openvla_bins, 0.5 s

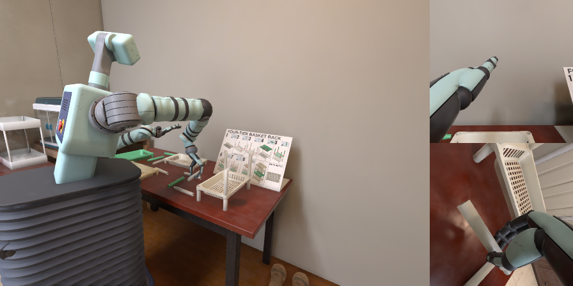R -109 169 1082, -33 94 2, 90 32 -30, 12, tips 13 25 105, 20 50 105, 6 50 105. L -229 -44 1308, 83 50 23, -17 63 -76, 24, tips 47 -87 62, 22 -118 84, 3 -129 86. Base. Camera 1109, 2 -97 -24

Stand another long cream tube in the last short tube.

121 117 101 154 90 183 0 128 128 128 128 128 128 128 128 128 128 128 128 128 128 128 74 128 128 128 128 128 128 128 128 128 128 128 128
